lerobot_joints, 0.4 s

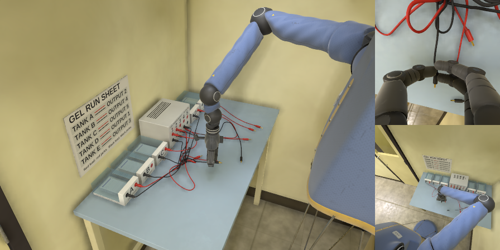R joints 90 35 -125 112 -57 -13 -129, 625 -182 46, 0 0 -100, 38 -93 0, 0, tips 0 -13 159, 15 3 159, -15 10 160. Torso joints 907. Base. Camera 136 843 1016, 43 -71 -55, -86 -51 -2
{"j1.pos": 89.8, "j2.pos": 34.7, "j3.pos": -124.8, "j4.pos": 111.7, "j5.pos": -57.2, "j6.pos": -12.6, "j7.pos": -128.8, "grip.pos": 0, "thumb_x.pos": 0.0, "thumb_y.pos": -13.5, "thumb_z.pos": 159.2, "index_x.pos": 15.2, "index_y.pos": 2.8, "index_z.pos": 159.4, "middle_x.pos": -15.2, "middle_y.pos": 10.0, "middle_z.pos": 159.7, "t1.pos": 906.8, "forward.pos": 0.0, "left.pos": 0.0, "turn_left.pos": 0.0}

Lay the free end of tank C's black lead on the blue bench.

{"j1.pos": 87.7, "j2.pos": 31.2, "j3.pos": -120.2, "j4.pos": 108.8, "j5.pos": -60.5, "j6.pos": -11.5, "j7.pos": -106.4, "grip.pos": 0, "thumb_x.pos": 0.0, "thumb_y.pos": -4.9, "thumb_z.pos": 154.1, "index_x.pos": 15.2, "index_y.pos": -1.9, "index_z.pos": 156.6, "middle_x.pos": -15.2, "middle_y.pos": 3.5, "middle_z.pos": 156.8, "t1.pos": 906.8, "forward.pos": 0.0, "left.pos": 0.0, "turn_left.pos": 0.0}
